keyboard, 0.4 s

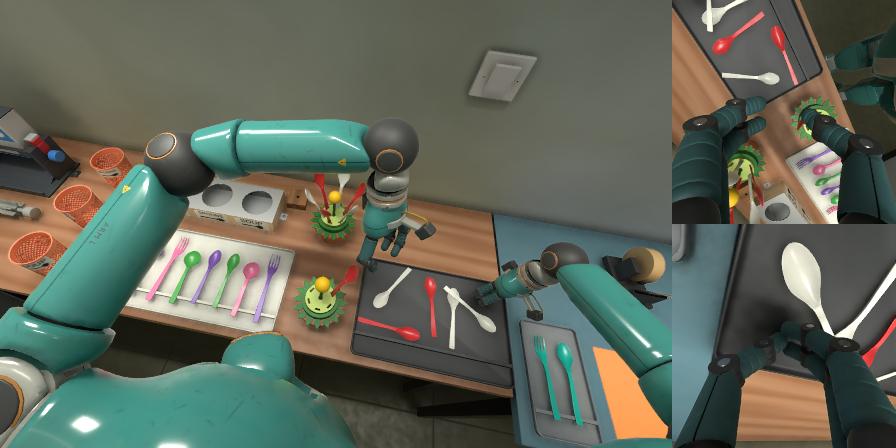R 408 713 254, -16 99 4, -95 -14 -28, 0, tips 0 -5 144, 12 5 145, -12 6 145. L 108 497 255, 11 98 -18, -68 -6 -73, 35, tips 0 27 146, 12 -26 147, -12 -26 147. Base. Camera 1588, 4 84 54, 100 -5 0

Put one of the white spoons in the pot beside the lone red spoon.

R> a6 r10 s4 q7 l2 z22 thumb 0 -22 4 index 0 20 2 middle 0 19 2 L> d7 w8 k4 q7 l1
